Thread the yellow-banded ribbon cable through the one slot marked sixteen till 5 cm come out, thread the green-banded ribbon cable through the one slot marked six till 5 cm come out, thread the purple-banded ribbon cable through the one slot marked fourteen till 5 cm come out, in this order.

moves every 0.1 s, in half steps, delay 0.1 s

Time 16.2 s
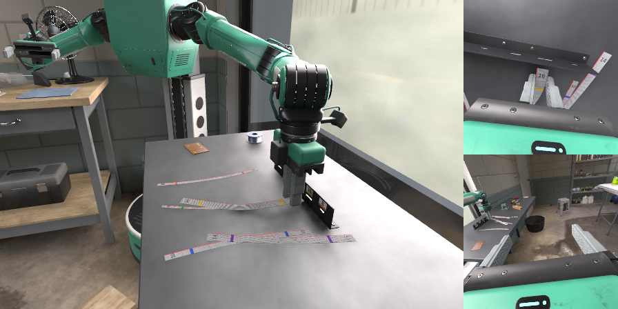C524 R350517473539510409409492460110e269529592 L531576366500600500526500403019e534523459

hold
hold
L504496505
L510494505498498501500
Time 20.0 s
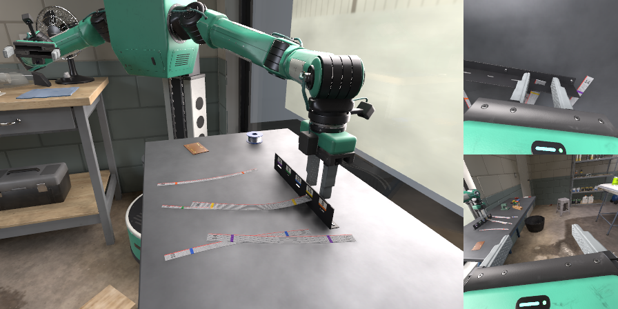C524 R350517473539510409409491460110e269529592 L544574369500600500526500403039e539520463

L498510504
hold
hold
hold
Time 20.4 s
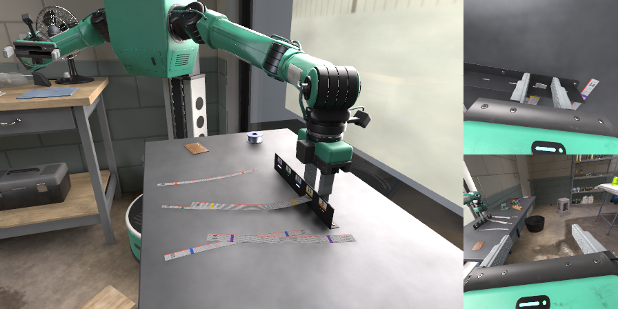C524 R350517473539510409409491460110e269529592 L543577369500600500526500403039e539521463

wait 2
L498496501
hold
L497496503
L498496504
hold
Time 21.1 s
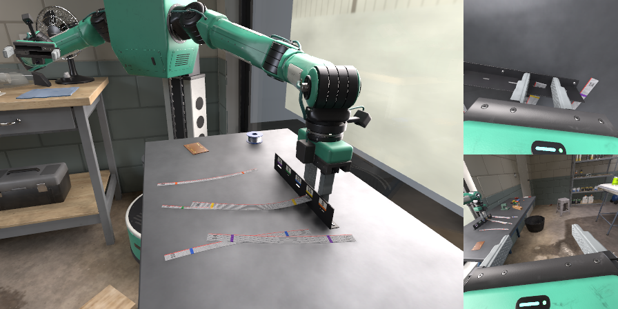C524 R350517473539510409409491460110e269529592 L543577369500600500526500403039e538521462

L500496503500500500478
hold
hold
L500498503500500500495
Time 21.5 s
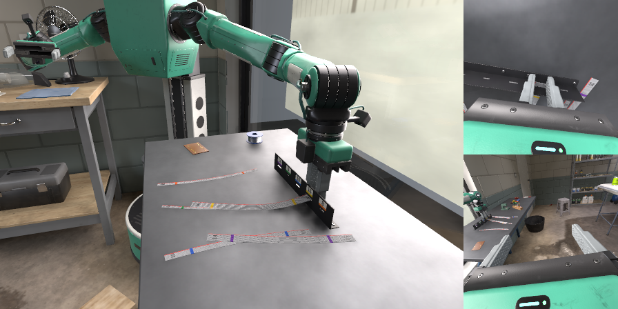C524 R350517473539510409409491460110e269529592 L543577369500600500526500403020e538521462

hold
hold
hold
L505498506
L514498507
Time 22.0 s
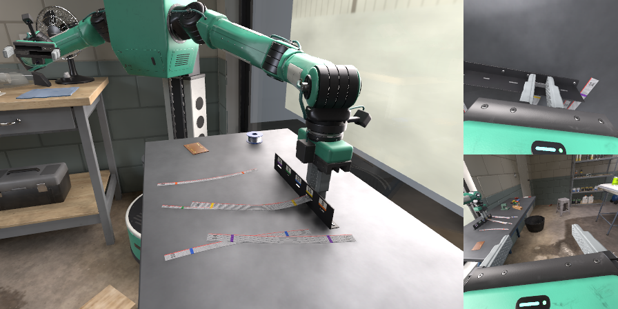C524 R350517473539510409409491460110e269529592 L543577369500600500526500403019e538521462

L529498512
L542498514
L551498516
L553496518
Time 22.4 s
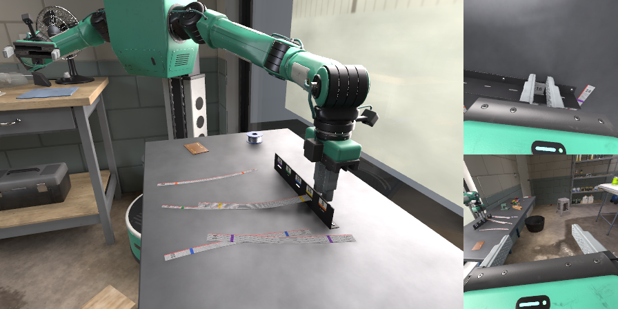C524 R350517473539510409409491460110e269529592 L548577371500600500526500403019e540520463

L544496517
L532496512
L517498507499500498500
L504496505
